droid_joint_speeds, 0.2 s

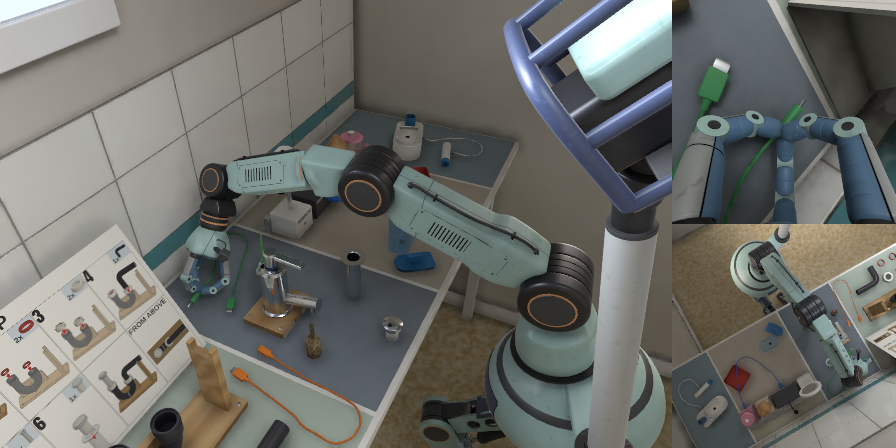R joints 13 50 49 38 70 -37, 676 -15 29, 18 52 -83, 96 11 27, 2, tips 0 -11 133, 5 3 130, -8 6 132. Torso joints 147. Base. Camera 198 724 855, 17 -77 -62, -98 -19 -3

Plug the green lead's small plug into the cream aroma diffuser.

[0.01, -0.05, 0.04, 0.02, -0.02, 0.02, 1.00, 0.000, 0.020, -0.006, -0.018, -0.011, -0.011, 0.020, -0.008, -0.011, 0.000, 0.000, 0.000, 0.00]
